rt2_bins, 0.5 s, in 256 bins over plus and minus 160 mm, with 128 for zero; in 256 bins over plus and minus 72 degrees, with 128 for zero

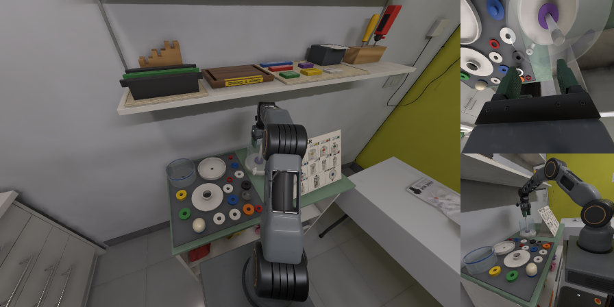R 563 -225 233, -2 1 -100, -1 -100 -1, 65. Base. Camera 18 139 745, 69 -25 -68, -33 -94 0

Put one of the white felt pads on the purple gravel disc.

0 76 199 95 128 128 128 79 128 128 128
